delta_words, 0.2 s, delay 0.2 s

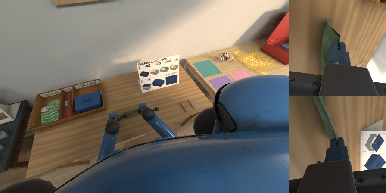R -28 724 337, -22 79 57, -28 -61 74, 2. L -227 725 261, -22 79 58, -28 -62 74, 2. Base. Camera 1597, 0 85 52, 100 0 0

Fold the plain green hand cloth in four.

R right 5 down 10 near 12 close 2 L right 5 down 10 near 12 close 2 B500500500
